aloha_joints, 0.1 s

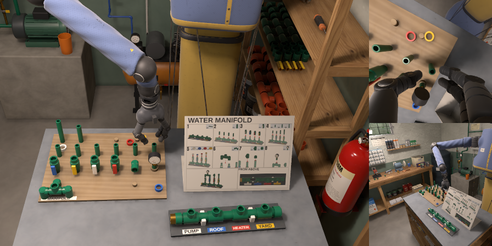R joints 91 42 -124 117 -57 -13 41, 589 -214 926, -2 5 -100, -50 87 5, 38, tips 0 -31 176, 15 30 178, -15 30 178. Torso joints 914. Base. Camera 1747 -44 2092, -73 -3 -68, -8 100 5
[1.581, 0.729, -2.161, 2.047, -1.001, -0.220, 0.717, 0.25, 0.000, -0.031, 0.176, 0.015, 0.030, 0.178, -0.015, 0.030, 0.178, 0.914, 0.000, 0.000, 0.000]

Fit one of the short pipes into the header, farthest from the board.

[1.563, 0.722, -2.161, 2.035, -0.991, -0.230, 0.711, 0.19, 0.000, -0.027, 0.176, 0.015, 0.025, 0.178, -0.015, 0.025, 0.178, 0.914, 0.000, 0.000, 0.000]
